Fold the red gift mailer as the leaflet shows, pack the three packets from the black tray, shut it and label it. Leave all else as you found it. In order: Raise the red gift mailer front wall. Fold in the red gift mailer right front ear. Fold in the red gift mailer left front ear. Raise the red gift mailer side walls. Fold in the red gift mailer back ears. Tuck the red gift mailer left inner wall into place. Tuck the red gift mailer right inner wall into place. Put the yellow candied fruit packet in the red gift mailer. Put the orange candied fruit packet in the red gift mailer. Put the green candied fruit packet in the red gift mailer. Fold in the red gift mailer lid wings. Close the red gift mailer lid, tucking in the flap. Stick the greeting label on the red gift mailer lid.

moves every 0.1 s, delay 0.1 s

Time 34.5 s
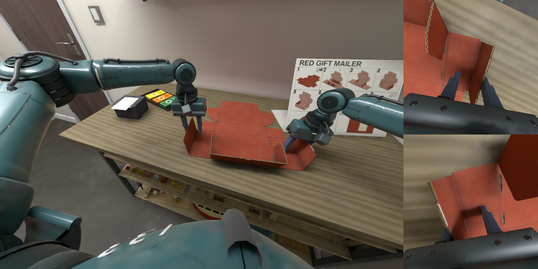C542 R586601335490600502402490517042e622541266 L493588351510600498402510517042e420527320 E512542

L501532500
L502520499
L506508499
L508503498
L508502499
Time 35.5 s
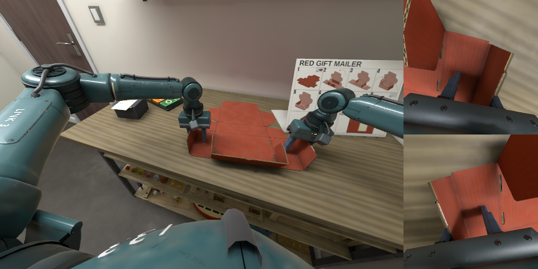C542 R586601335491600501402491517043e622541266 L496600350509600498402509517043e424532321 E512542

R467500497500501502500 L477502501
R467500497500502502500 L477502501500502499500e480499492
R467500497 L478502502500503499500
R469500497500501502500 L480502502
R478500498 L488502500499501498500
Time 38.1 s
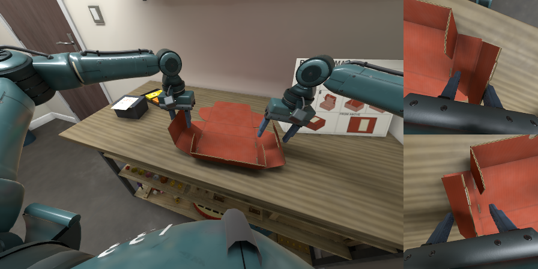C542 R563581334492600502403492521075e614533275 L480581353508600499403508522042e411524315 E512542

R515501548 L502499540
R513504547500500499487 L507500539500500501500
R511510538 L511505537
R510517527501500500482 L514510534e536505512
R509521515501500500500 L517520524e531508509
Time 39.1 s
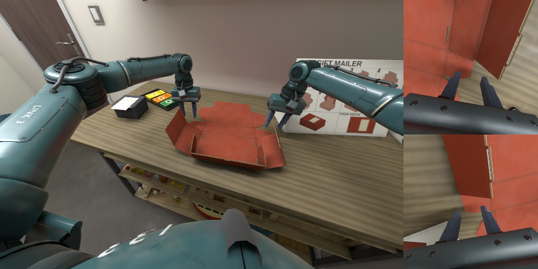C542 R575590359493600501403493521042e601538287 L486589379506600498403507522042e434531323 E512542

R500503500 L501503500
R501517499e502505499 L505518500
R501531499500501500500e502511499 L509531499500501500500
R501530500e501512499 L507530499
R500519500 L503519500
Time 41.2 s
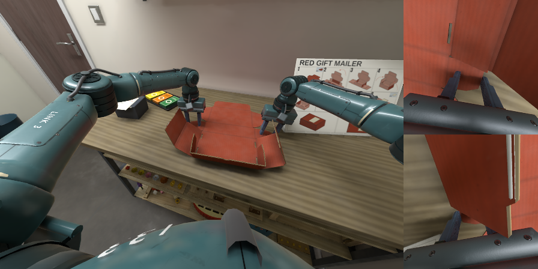C542 R573601360495600501403495523043e600542288 L491600379505600499403505522043e438536324 E512542

R494489501 L506489498
R493487501 L507488498
R491486501 L508486498
R488483502 L511483497
R485482503 L514482496
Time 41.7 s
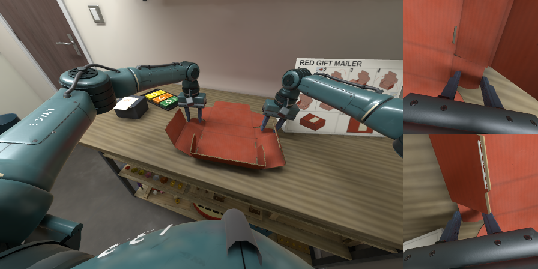C542 R572595360494600501403494523043e599539288 L492594379505600499403505522043e438534324 E512542

R481482504 L519482495e512489500
R477483504 L523483494499500498500
R473486505501499505500 L527486493499501495500
R471490506501499509500 L528490493498501492500
R469495506502500514500e496502503 L530495493496500487500
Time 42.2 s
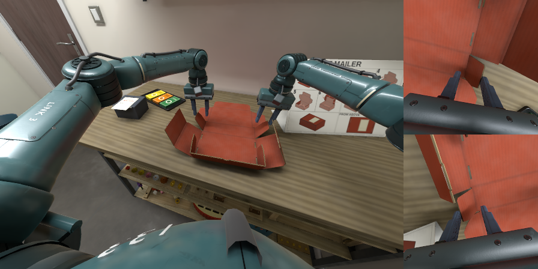C542 R564585362492600502403492523042e594535291 L500584377508600499403508522043e444529324 E512542

R468500507504500518500 L532500493495500482500
R470507506504500519500 L530507493495500480500
R472513506504500520500 L528513494495500480500
R476519505504500520500 L523519495495500481500
R482524504503500518500 L518524496496500482500
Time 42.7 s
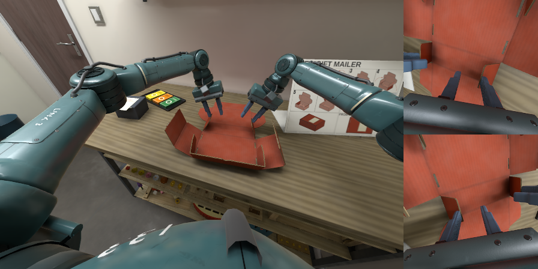C542 R548584366463593509410462521041e595541291 L517584373537593492410538521042e443535325 E512542

R486525504503500514500 L514526497497500486500e493523500
R490523503502500509500 L510524498498500491500
R495515501 L505515499
R498506501 L502505500
hold
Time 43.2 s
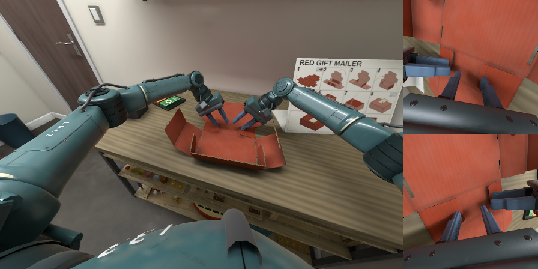C542 R541595367445582513420443519042e596552290 L523594371556582487420557518042e440545325 E512542

R499501500 L501501500
R501489500499500497500 L498489500501500503500
R504476499498500493500e498477504 L495477501502500507500
R508473497498500490500 L491474502502500510500
R511482497498500489500 L489482502502500511500
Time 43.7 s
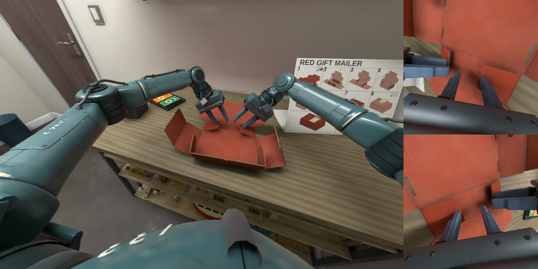C542 R542590367449585512417447519042e595547290 L522589371551585489417553519042e441542325 E512542

R513488497498500489500 L488487503502500511500
R514488497497500489500 L486487503503500512497
R516491496495499487497 L479490504505500516500
R519495495494499486496 L471493505507500520497
R522497494493499485500 L467493503506500522500e505478498
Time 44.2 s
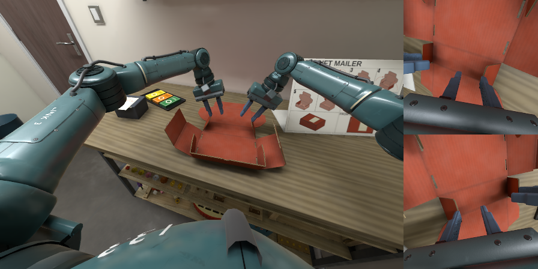C542 R549583365468595506408467521039e593538292 L514581373530595494407531522039e444532324 E512542

R523496493493499485500 L469490499502500522500e510479497
R522496494493499484500 L478487491492500517500
R520497495493500485500 L487486486484500511500
R513498496495500491497 L495491489487501505500
R505499498498500497497 L499497495
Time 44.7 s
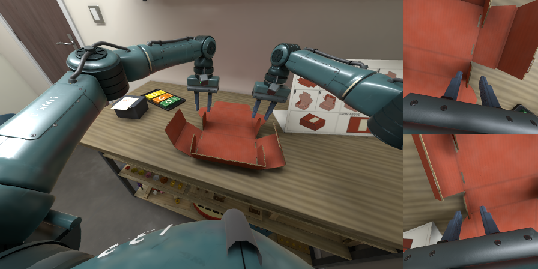C542 R561580362497600492403499523035e585532295 L501575370497599485402500522036e452525323 E512542

hold
hold
R500510500
R501519500500500500493
R500521500
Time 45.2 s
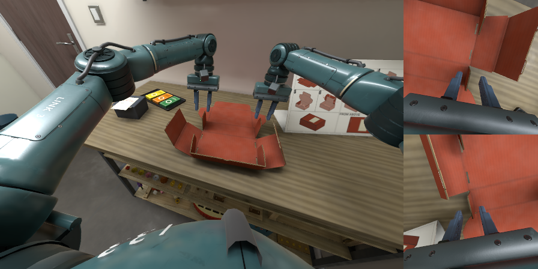C542 R562583361498600491403500522030e586534295 L501575369496598483403500523036e453525323 E512542

R498516501501500500486
R497509501
R497504501500500500500
R497501501
hold
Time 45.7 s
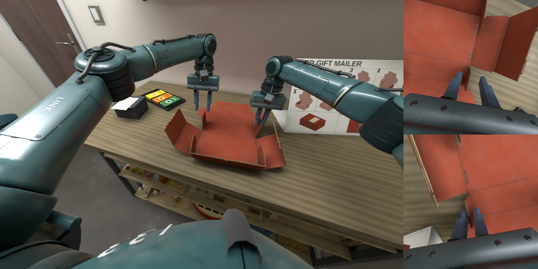C542 R561589362498600492403500522014e586536295 L500575369496598483403500523036e452525323 E512542

hold
R500500500500500500486
hold
hold
hold
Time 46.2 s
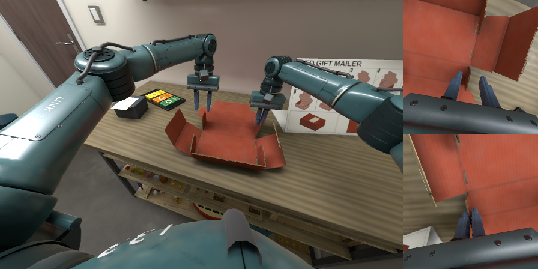C542 R561589362498600491403500522002e585536295 L500575369496598483403500523036e452525323 E512542

hold
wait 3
R499498496508500498500e522495489
R498496492517500496500e539491481
R499496489521500496500e542492477
R498497488523500495500e538493475
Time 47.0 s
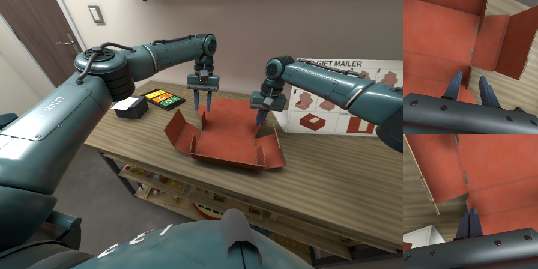C542 R560588360502600504403501523001e594534291 L501575369496598483403500523036e452525323 E512542

R497498486526500494500
R497500485527500494500
R497502485527499494500
R497504486527499493500
R497505488523499494500 L499504500
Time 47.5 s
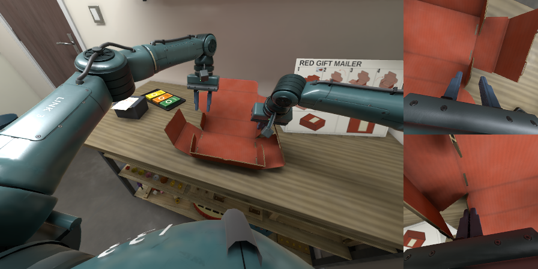C542 R559586353511586550403500523001e611532279 L501575369496598483403500523036e452525323 E512542

R498504494512500497500 L497515498
L496523497500500500492
R500503501499500500500 L499523496
L502517496500500500481
L504510498
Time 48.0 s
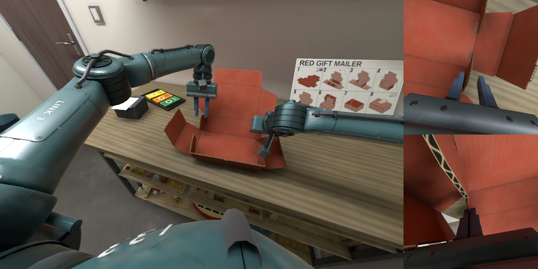C542 R558586350515573567403500523001e614534276 L500582368496598483403500523028e449528324 E512542

L503504499500500500481
hold
L501500500
hold
hold
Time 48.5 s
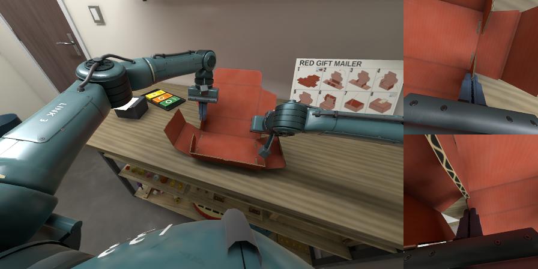C542 R558586350515573567402499522001e614534276 L501585367496599483403500523002e449530324 E512542

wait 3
R500502499500500499513 L500500500500499501505
R500499496500500499522
R498487488 L500500500500500500500
R496476479498497499500e505485492 L500501500502500499500
R494478478491482494500e509480486 L499501496510500498500
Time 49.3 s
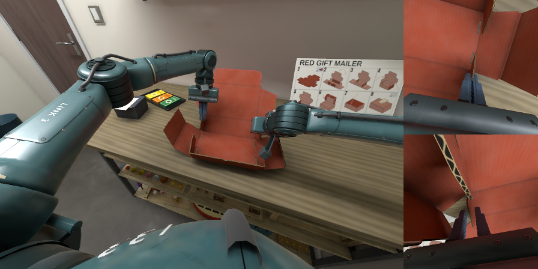C542 R557584347515573567402500522023e614533275 L501585367496598482403500522002e450530324 E512542

R494485481483465489500e510478482 L498502492517500496500e460486497
R493490483479456487500e506479486 L497504489521500495500e456485494
R493492484479454486500e501485494 L497506489522500495500
R493495484479453486500e494490504 L497508488523500495500
R493498483478451485503e487493513 L497510488524500495500
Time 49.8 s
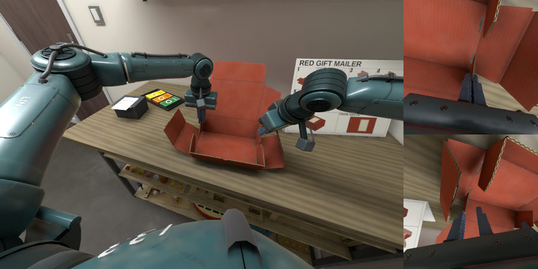C542 R554576336494591541413516452023e617522269 L500586363504599517402500522002e429523321 E512542

R493501483477450485500e480495521 L497511489522500495500
R493504482477450485500e475495525 L497511490518500496500
R495504487482463489500e478497521 L498509493511500498500
R498502494492482495500 L499507496504500499500
hold
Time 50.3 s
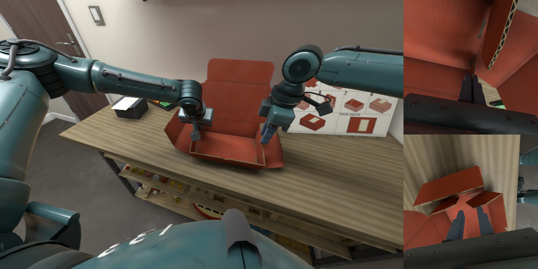C542 R551576328499600500477500403026e608520279 L499588358511586550402500522002e421521318 E512542

hold
hold
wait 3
R501501501
hold
hold
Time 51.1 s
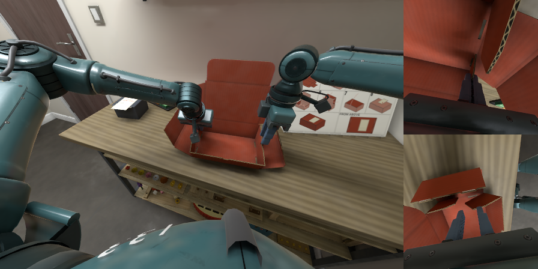C542 R551576328500600500478500402026e608521279 L499589358512586550402500522002e421522319 E512542

R499501501
R499505502
R498509503
R498511502
R499512502
R501511507
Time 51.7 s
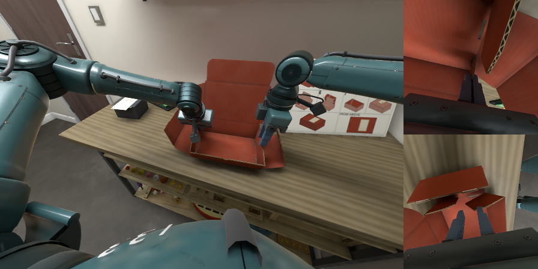C542 R550580329500600500478500402026e607523280 L499589358512586550402500522002e421522319 E512542

R503510511 L500505500498500501500
R507512513
R510513512 L499505501
R511513510
R510511508
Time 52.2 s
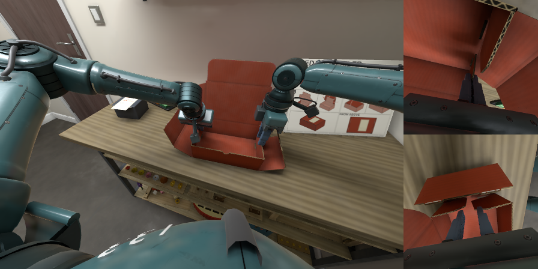C542 R553584334499600500478500402026e606525281 L499589358512586550403500523002e421522319 E512542

R507510505
R504510502499500499500
hold
hold
L499503501498500501513
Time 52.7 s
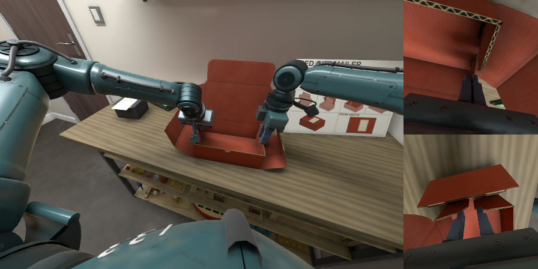C542 R555585336500600501478501402026e607526282 L499589358512586550403500523002e421522319 E512542

R503509501 L499498499498500501524
L495479489494499502500
L491459479489499503518
L488458479480499505500
L485467485472500507508
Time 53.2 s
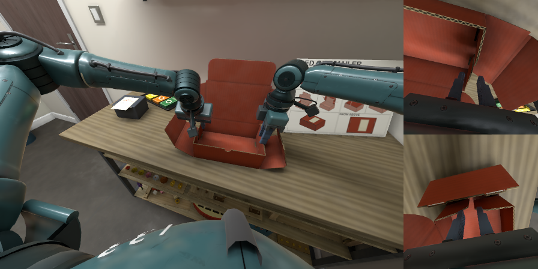C542 R555585336500600501478501402026e606526282 L497580353510590543402500522031e419517317 E512542

L478474492470501505500
L468478498473501501509
L455487507483501496500e471507489
L448496514492500492508e458512482
L445505516496500488500e452520477
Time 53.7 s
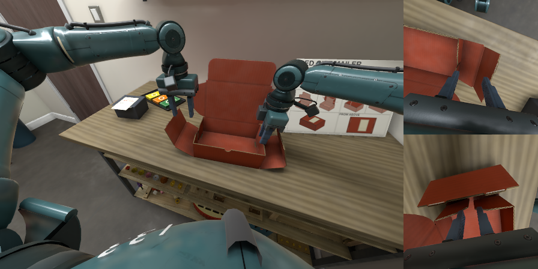C542 R555585336500600501478501402026e606526282 L478566350508600498403509522053e407518311 E512542

L449511515497500486500e457524477
L468510509498500491500e474515484
hold
L501500501
hold
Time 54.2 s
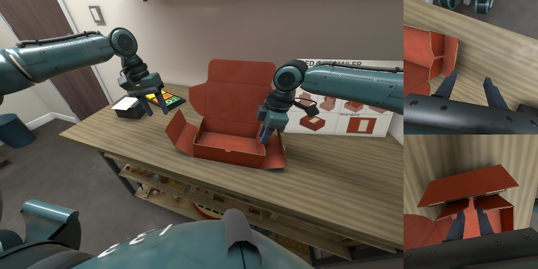C542 R555585336500600501478501402026e607526282 L461569354524597495406525522056e395525305 E512542

L500502501500500500506
L503519503499500496500
L505540504498500492503
L515541501497501489500
L529526496497501488500
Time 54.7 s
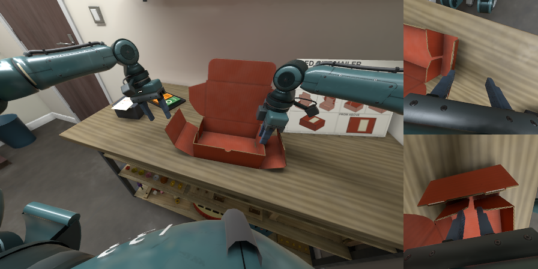C542 R555585336500600501478501402026e606526282 L462577355529595493407530521064e394529305 E512542

L536510493498500489500
L536501492498499489500e506504506
L535497492497500490500e507501506
L534497492497500491500e510502508
L532498493498500494500e509502507
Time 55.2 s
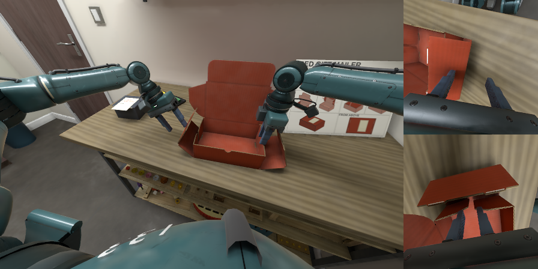C542 R555585337500600501478501402026e607526282 L481583351550586488416551520064e398534309 E512542

L530499494499500498495e512500509
L533501493500501501500e519496513
L537504492502501504500e526493516
L529507496509500510495e525485513
L515509501517498517500
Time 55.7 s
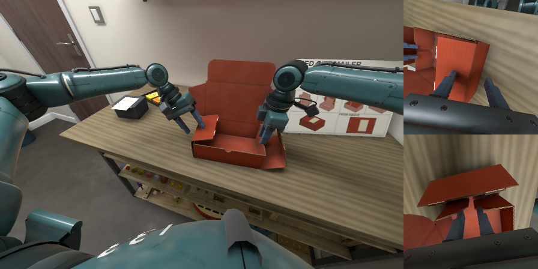C542 R555585336501600501478501402026e607526282 L498583347549586490416550521055e408531315 E512542

L506509505523497519495
L502510507525496518500
L499512509525494516495
L498513509524493513500
L496512509522494509495
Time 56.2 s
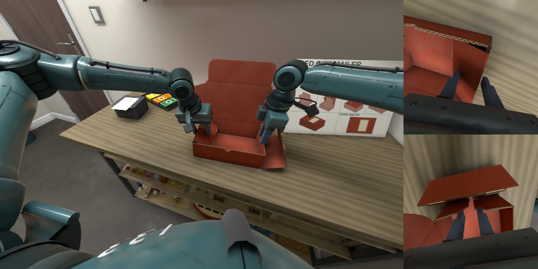C542 R555585337500600501478501402026e606526282 L501587349522594527405515527044e417520317 E512542

L493510507519495505500
L491509506514497502495e503500501
L490510505508499500500e498501499
L492508504503499500495e496503499
L495506503
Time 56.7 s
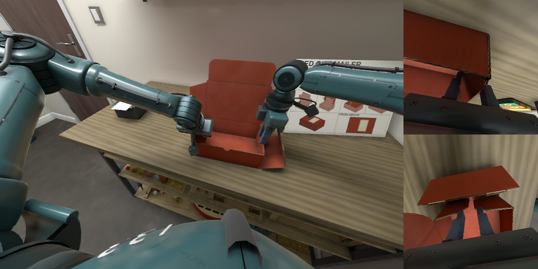C542 R555585337500600502478502402026e606526282 L498592352512582556403499523035e421518318 E512542

hold
hold
L499509506500501501497
L500514509500502501494
L501515507499501501496
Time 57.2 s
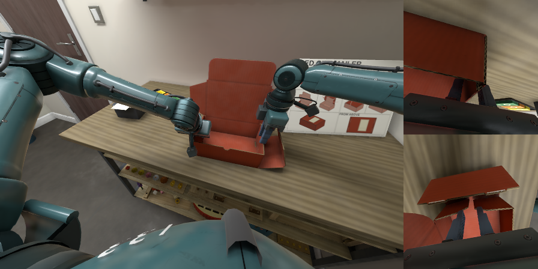C542 R555585337500600502478502402026e606526282 L497593353513581557403500524024e421520318 E512542

L502513503499500501496
L503512501
L503511501500500501494
L502508502501499502500
L499506502502496504495
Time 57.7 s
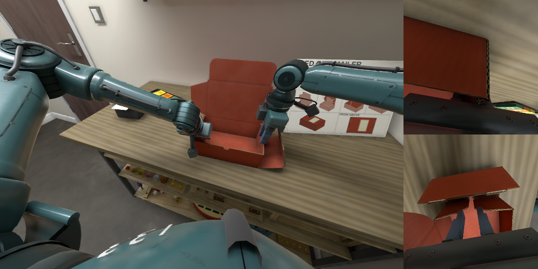C542 R555585337500600502478502402026e607526282 L498596354514582555403500525015e422521319 E512542

L499505503502495505500
L499505503502496506497
hold
L499507503502496504497
L499511503502496504497
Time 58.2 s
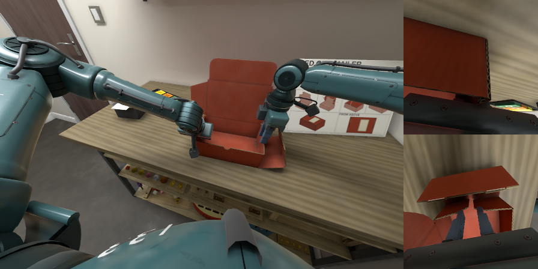C542 R555585337501600502478502402026e607526282 L498595353510582556403496524011e424521319 E512542

L499515503502496504497
L499516503502496504497
L499516503502496504497
L499516503502496504497
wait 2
L499517502
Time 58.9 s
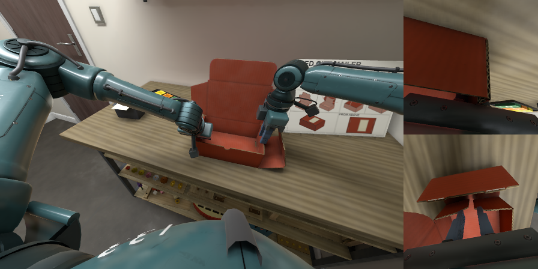C542 R555585337501600502478502402026e607526282 L498596354511582556403497524010e423521320 E512542

L500518501
L500519501
L500519501502496505505
hold
hold
hold
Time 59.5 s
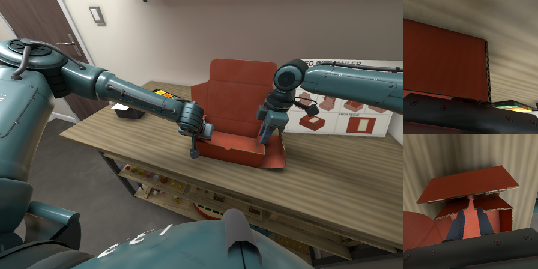C542 R555585337501600502478502402026e607526282 L498596354509583555403495523015e424521320 E512542

L501517501503498502503
L503517501502499499500
L504517501501500497500
L503517501502500498500e504507503
hold
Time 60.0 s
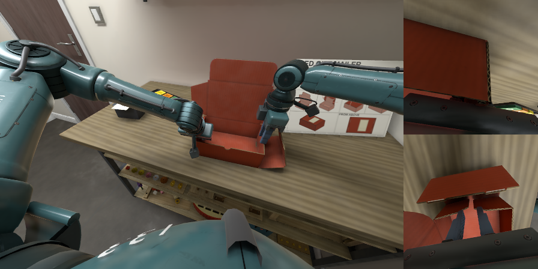C542 R555585337501600502478502402026e607526282 L499597353512583554403499524018e423521320 E512542

hold
hold
R501486495498506501504 L501506502503500500500
R502464491498515501516e502479492 L500497502503502499496
R505457491499530501500
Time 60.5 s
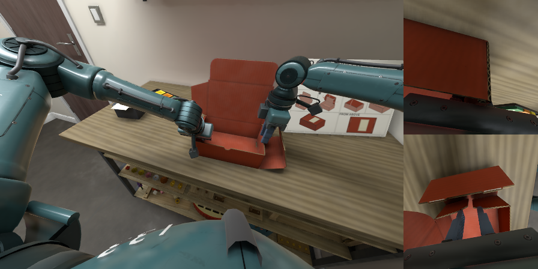C542 R555580335500600501472500404032e607525281 L499596352513584553403499525018e423521319 E512542

R509468491498542502518 L500501503503501498500
R515482493497546507500 L501503501
R519489495497547511515e520499479 L500504501501500500496
R522495497497546515500e525505474 L499505501
R523500498497544518516e527510470 L499505501501500500497
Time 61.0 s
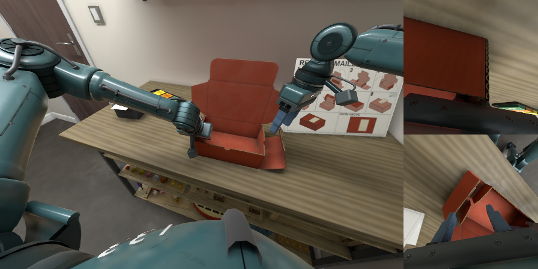C542 R564567331485599501409487460066e616519270 L499596353515582555404500527010e422521319 E512542

R519509499496539522500
R514516499495534524517
R509524500495529527500
R505526501496523527500
R502518501498513517500
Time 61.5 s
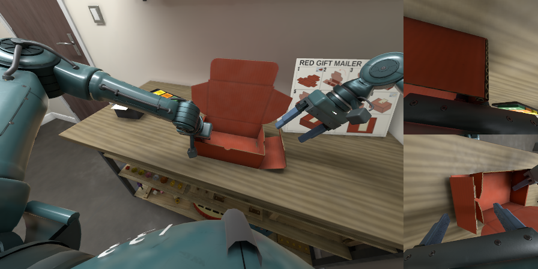C542 R570575330450586512415449515092e626529256 L499595353515582555404500527009e421521319 E512542

hold
hold
hold
R487520502500501500500
R474534504e495507513
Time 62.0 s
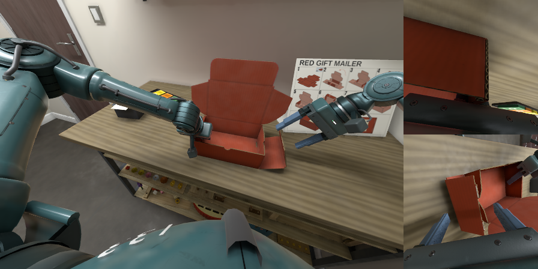C542 R569580331443581516422441522092e629535253 L499596353515582555404500527009e421521319 E512542

R474521505e494502514
R480497505500500500497e494495512
R482486505
R481485505
R481488506500500500497
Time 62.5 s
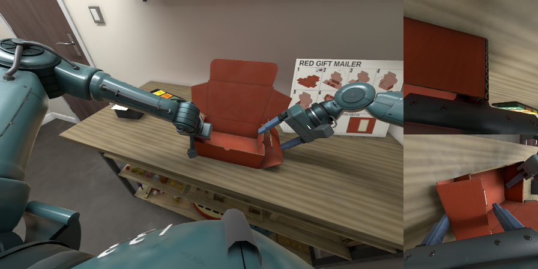C542 R558582333443581516422441522089e626534258 L499596353515582555404500527009e421521319 E512542

R481493505
R486498504500500500495
R491504503
R498511501499500497495
R502515500498500494500
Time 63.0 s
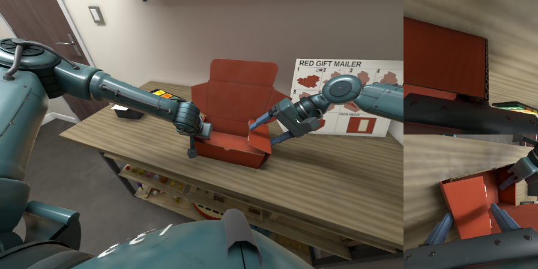C542 R551581335444582516422442522077e623532264 L499596353515582555404500527009e421521319 E512542

R502511500498500493495
R501506501499501491500
R500506503503501485495e491484509
R499508505509501479500e487476511
R499508507512503475495
